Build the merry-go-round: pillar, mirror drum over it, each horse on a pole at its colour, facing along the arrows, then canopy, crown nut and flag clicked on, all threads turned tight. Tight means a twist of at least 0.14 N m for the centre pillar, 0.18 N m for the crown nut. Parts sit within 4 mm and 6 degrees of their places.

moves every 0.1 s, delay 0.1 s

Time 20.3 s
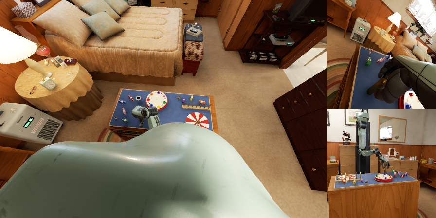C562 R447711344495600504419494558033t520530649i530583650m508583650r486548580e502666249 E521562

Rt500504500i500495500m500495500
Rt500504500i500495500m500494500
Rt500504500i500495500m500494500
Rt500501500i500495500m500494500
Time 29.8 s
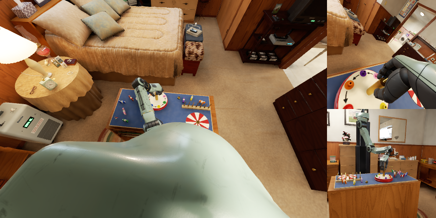C562 R482701397505600503585494553030t520530649i531579650m508579650r486550571e484651300 E521562

R500502501501464501500r500499506
R500502501501466501500t499501500
R500503502501467501500
R499503502500468501500r500500501
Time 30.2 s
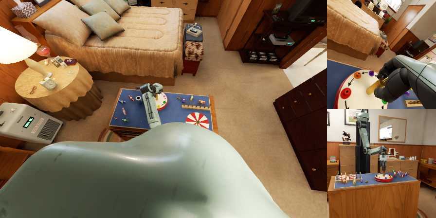C562 R482701397503600505544494589028t520532649i531579650m508579650r486548579e492658287 E521562

R500503502500469501500
R500503502500470501500
R500503502500471501500
R500502502500471501500
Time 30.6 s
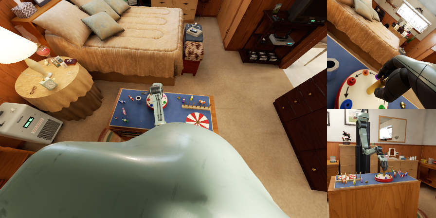C562 R482701397501600506499494600028t519532649i531579650m508579650r486548579e498660282 E521562

R500503502500471501500
R500503502500471501500
R500503502500471501500
R500502502499469501500
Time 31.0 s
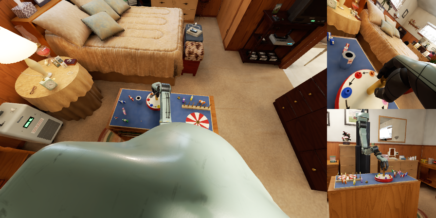C562 R482701397498600506456494590028t519532649i531579650m508579650r486548579e502659286 E521562

R500502502499468500500t500501500m500499500
R501502503499467500500t500504500i499496500m500495500
R501503502499464501500t500505500i499495500m500495500
R501502502499463501500t500501500i500495500m500494500
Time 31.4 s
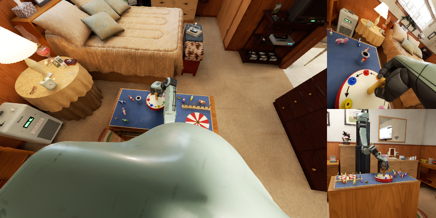C562 R482701397496600504419494558024t520534649i531577650m508577650r486548579e506654297 E521562

R501502503499463500500t500499500i500495500m500499500
R500503503499465500500i500495500
R500503503499478500500t500504499i500499500m500497499
R501502503499492500500t501512497i499498499m500494498r500501498
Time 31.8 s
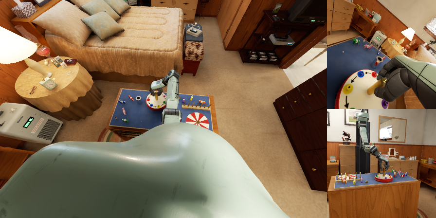C562 R481701397494600501401494509022t520533649i531572650m508575650r486548579e509642315 E521562

R501502502500498500500t501518495i499495498m500492497r500500496
Rt500514496i499495498m500494497
Rt500514497m500493497r500500497
Rt500513497r500500497
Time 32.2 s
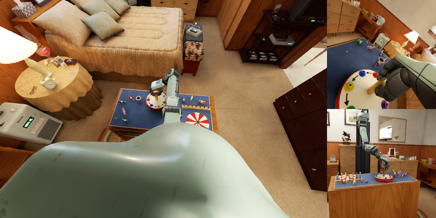C562 R482701397494600501400494506018t520536648i531573650m508574650r486548576e509639318 E521562

R500501503500502500500r500500497
R500501503500512500500r500501497
R500501502500525500500r500501497
R500501502500534501500
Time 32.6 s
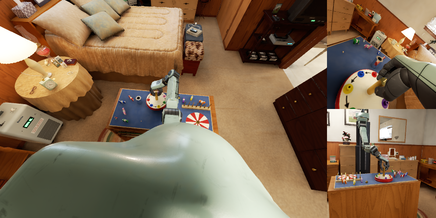C562 R482701397495600501402494519019t520535649i531573650m509574650r486549572e509642315 E521562

R500501502500537501500t501515496i499494498m499492497r500501497
R500501502500537500500t501517496m499491497
R500501503500536500500t502518495i499493498m499490496r500501498
R500501503501534500500r500502499
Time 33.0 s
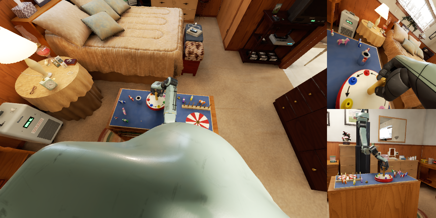C562 R482701397495600503427494568018t520536649i531573650m508574650r486550568e506654298 E521562

R500501502501532500500
R500501503500530500500
R500501503500529500500
R500501502501529499500
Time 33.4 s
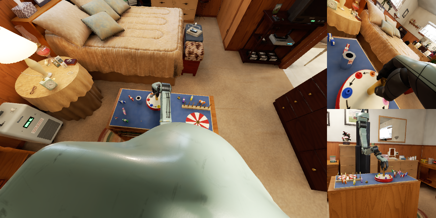C562 R482701397497600505466494594018t520536649i531572650m508573650r486552568e502659286 E521562

R501501503501529499500
R501501503500529500500
R501501503500529500500
R501501503500529500500
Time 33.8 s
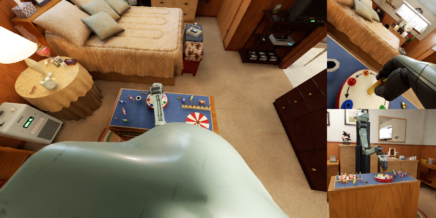C562 R482701397500600506510494599018t521536649i531572650m508573650r486552568e498660282 E521562

R501501502500531500500
R501501502499532499500
R501502503499533499500t500518494
R501502502499535499500
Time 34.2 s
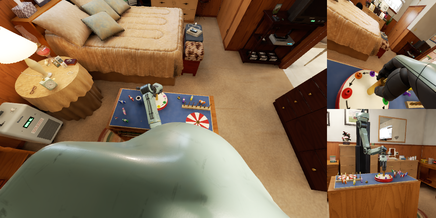C562 R482701397503600506554494584018t521535649i531572650m508573650r486552568e493659286 E521562

R501501502499537500500
R501501502499538500500
R501501502499539499500
R501501501499537499500
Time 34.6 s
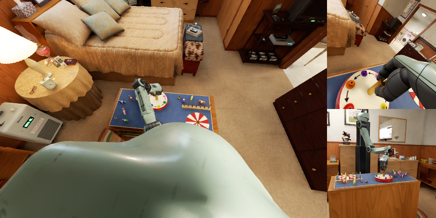C562 R482701397505600504590494542018t520535649i531572650m508573650r486552568e485651299 E521562

R502501502499533500500
R501501502498530500500
R501501502498528500500
R501502503499526501500
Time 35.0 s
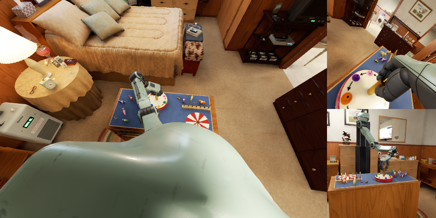C562 R482701397506600501600494494018t520535648i531572650m508573650r486552568e478638315 E521562

R500502504499521501500t501513497i499496499m500494498
R500502504499511500500t500504499i500499499m500498499
R500503504499501500500t500499500i500501500m500501500
R500503503499489500500
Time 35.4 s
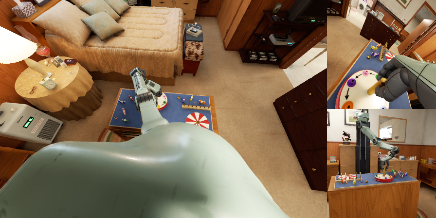C562 R482701397506600499595494471020t519534649i531572649m508573650r486552568e476624328 E521562

R500502502499480500500t501500500i500501500m500501500
R500503501500475500500t500500499i500502500m500501500
R500503501500471500500t499498500i500504500m500503500
R500503500500470500500t499497499
